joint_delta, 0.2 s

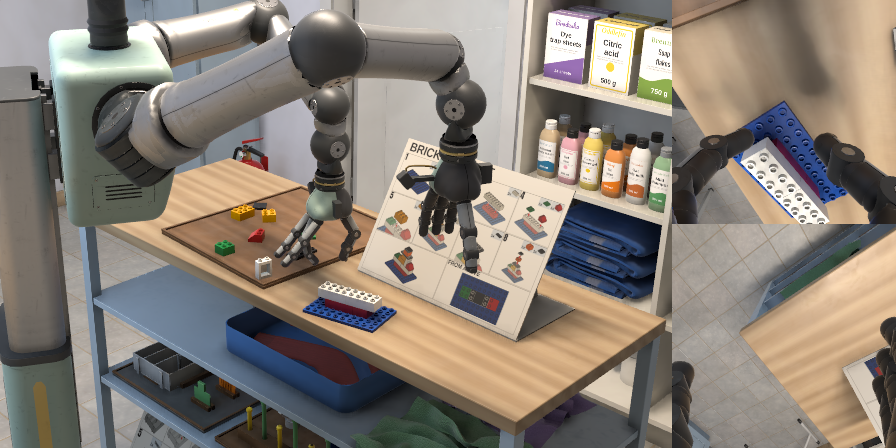R joints 132 40 -134 98 -71 29 51, 550 -302 1143, 0 0 -100, 0 100 0, 126, tips 0 -75 145, 23 74 147, 0 74 147, -23 74 147. L joints 99 27 -117 110 -65 0 -5, 462 113 947, -1 -1 -100, 100 6 -1, 42, tips 0 31 145, 23 -99 132, 0 -29 147, -23 -99 133. Torso joints 823. Base. Camera -65 -1720 1835, 26 88 -39, 96 -28 1

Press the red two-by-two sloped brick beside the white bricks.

L512534483526507496398501t500500500i500497497m500500500r500495496 B500500500
